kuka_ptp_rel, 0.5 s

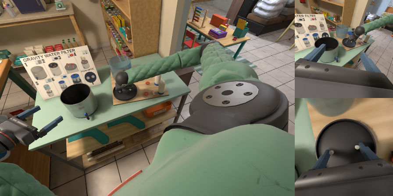R joints 55 64 -83 116 -141 74 93, 681 -396 40, 36 -22 -91, -53 -85 0, 91. L joints 6 -4 -1 135 58 -91 139, 591 34 295, 38 -87 -29, -92 -38 -7, 110. Torso joints 779. Base. Camera 114 -59 732, 44 -45 -78, -71 -70 0

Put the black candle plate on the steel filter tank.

R: PTP_REL {A1 2.05, A2 0.74, A3 -0.64, A4 1.29, A5 1.40, A6 0.86, A7 -0.21}
R: GRIP(81.2)
